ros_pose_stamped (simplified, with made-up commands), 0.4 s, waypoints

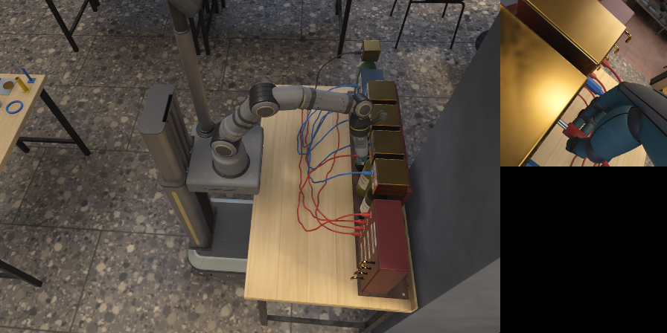R 541 -17 311, 15 25 -96, -1 -97 -26, 10, tips 11 28 104, 17 50 105, 3 51 104. Base. Camera 270 -793 1476, -9 52 -85, 100 8 -5
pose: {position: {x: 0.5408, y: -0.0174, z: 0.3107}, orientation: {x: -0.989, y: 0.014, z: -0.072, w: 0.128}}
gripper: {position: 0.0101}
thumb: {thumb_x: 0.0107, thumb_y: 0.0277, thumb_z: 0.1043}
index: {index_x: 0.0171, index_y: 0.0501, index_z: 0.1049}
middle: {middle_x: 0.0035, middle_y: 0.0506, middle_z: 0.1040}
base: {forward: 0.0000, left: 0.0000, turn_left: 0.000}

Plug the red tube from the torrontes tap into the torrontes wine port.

pose: {position: {x: 0.5472, y: -0.0179, z: 0.3108}, orientation: {x: -0.988, y: 0.014, z: -0.088, w: 0.129}}
gripper: {position: 0.0000}
thumb: {thumb_x: 0.0152, thumb_y: 0.0463, thumb_z: 0.0978}
index: {index_x: 0.0173, index_y: 0.0376, index_z: 0.1005}
middle: {middle_x: 0.0034, middle_y: 0.0451, middle_z: 0.1020}
base: {forward: 0.0001, left: -0.0004, turn_left: 0.000}
